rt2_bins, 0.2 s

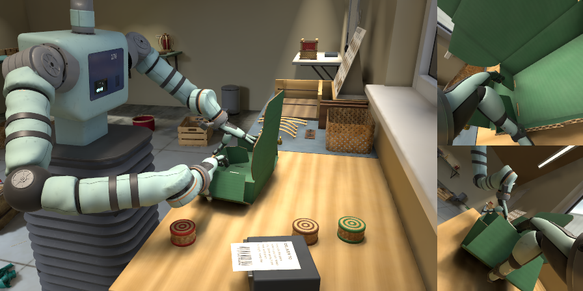R 470 -139 872, 14 62 -77, 17 75 64, 81, tips 12 -12 102, 18 88 105, 4 90 106. L 473 83 854, 2 1 -100, -97 -26 -2, 81, tips 10 29 90, 18 -106 93, 3 -108 92. Base. Camera 702 -930 1279, -25 90 -35, 96 26 -2

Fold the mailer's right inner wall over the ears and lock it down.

0 128 131 131 128 128 130 0 129 129 128 128 128 128 128 128 128 128 128 128 128 128 128 0 128 127 129 128 128 128 128 128 128 128 128 128
